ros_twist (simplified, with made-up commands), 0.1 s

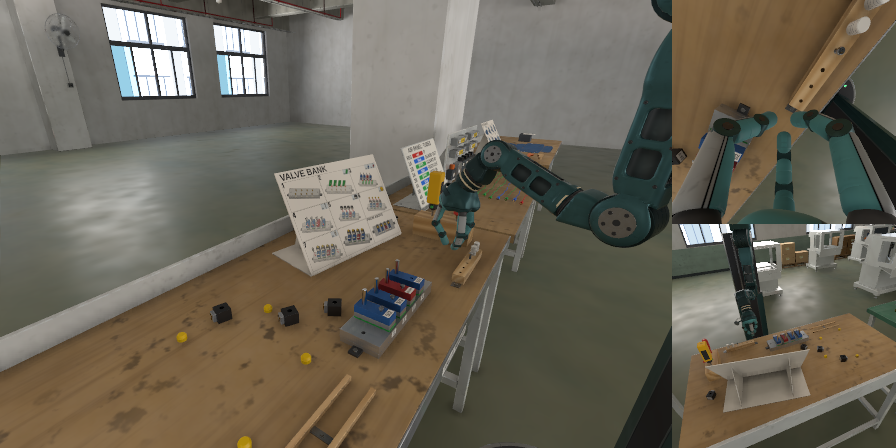R 384 -112 116, 0 1 -100, -100 5 0, 19, tips 0 -18 153, 16 9 152, -15 9 152. Base. Camera 224 733 493, 49 -79 -38, -85 -53 1

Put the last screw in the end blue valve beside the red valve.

twist: {linear: {x: -0.076, y: -0.238, z: -0.041}, angular: {x: -0.08, y: 0.01, z: -0.76}}
gripper: {position: 0.020}
thumb: {thumb_x: 0.000, thumb_y: 0.000, thumb_z: 0.000}
index: {index_x: 0.000, index_y: 0.000, index_z: 0.000}
middle: {middle_x: 0.000, middle_y: 0.000, middle_z: 0.000}
cmd_vel: {linear: {x: 0.000, y: 0.000}, angular: {z: 0.00}}
